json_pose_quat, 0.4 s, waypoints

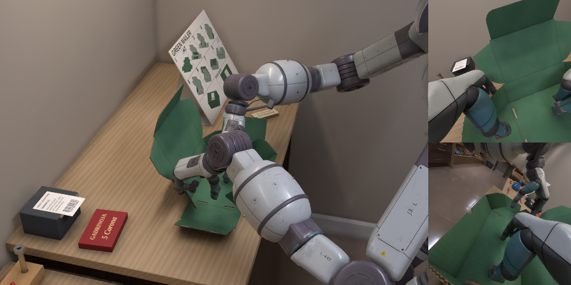R 625 -27 22, 1 0 -100, 11 99 0, 50, tips 21 9 153, 20 105 154, 9 54 91. L 680 163 68, -4 -27 -96, -100 0 4, 49, tips 22 -11 154, 21 -107 154, 8 -54 93. Base. Camera 327 1342 1028, 21 -81 -54, -97 -26 1
{"right": {"position": [0.625, -0.027, 0.022], "rotation": [0.003, 0.055, 0.998, 0.002], "gripper": 0.050, "thumb": [0.021, 0.009, 0.153], "index": [0.020, 0.105, 0.154], "middle": [0.009, 0.054, 0.091]}, "left": {"position": [0.680, 0.163, 0.068], "rotation": [0.110, 0.702, -0.699, 0.080], "gripper": 0.049, "thumb": [0.022, -0.011, 0.154], "index": [0.021, -0.107, 0.154], "middle": [0.008, -0.054, 0.093]}, "base": [0.000, 0.000, 0.000]}

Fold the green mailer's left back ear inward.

{"right": {"position": [0.623, -0.028, 0.005], "rotation": [0.000, 0.054, 0.999, -0.004], "gripper": 0.048, "thumb": [0.021, 0.011, 0.153], "index": [0.021, 0.105, 0.155]}, "left": {"position": [0.673, 0.107, 0.062], "rotation": [0.091, 0.702, -0.704, 0.059], "gripper": 0.050, "thumb": [0.023, -0.011, 0.154], "index": [0.021, -0.105, 0.154], "middle": [0.008, -0.055, 0.093]}}
